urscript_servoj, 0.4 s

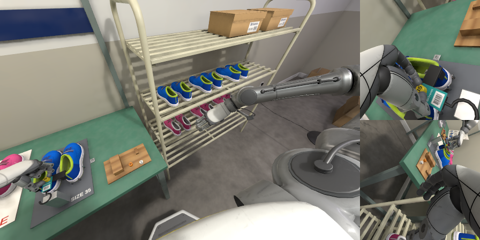R joints 64 102 -82 137 116 -26 -79, 464 -316 157, 44 8 -90, -16 99 1, 70, tips 12 8 134, 25 94 136, 6 94 136, -11 94 131. L joints 35 101 -68 130 51 -22 35, 488 410 104, 0 0 -100, -87 49 0, 4, tips 17 -36 122, 18 -65 123, 7 -47 74, -11 -44 66. Torso joints 723. Base. Camera 128 -30 624, 65 -26 -72, -38 -93 0
servoj([1.1216, 1.7756, -1.4310, 2.3984, 2.0193, -0.4526, -1.3821]) # right
rq_move(83) # right
set_thumb([0.012, 0.008, 0.134]) # right
set_index([0.025, 0.094, 0.136]) # right
set_middle([0.006, 0.094, 0.136]) # right
set_ring([-0.011, 0.094, 0.131]) # right
servoj([0.6066, 1.7563, -1.1918, 2.2721, 0.8933, -0.3843, 0.6192]) # left
rq_move(245) # left
set_thumb([0.017, -0.036, 0.122]) # left
set_index([0.018, -0.065, 0.123]) # left
set_middle([0.007, -0.047, 0.074]) # left
set_ring([-0.011, -0.044, 0.066]) # left
set_torso([0.723])
set_base([0.000, 0.000, 0.0000])

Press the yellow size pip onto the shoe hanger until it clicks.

servoj([0.6102, 1.7604, -1.1909, 2.2762, 0.8999, -0.3862, 0.6167]) # left
rq_move(255) # left
set_thumb([0.017, -0.042, 0.120]) # left
set_index([0.019, -0.059, 0.121]) # left
set_middle([0.007, -0.047, 0.070]) # left
set_ring([-0.011, -0.045, 0.062]) # left
set_base([0.000, 0.000, -0.0001])
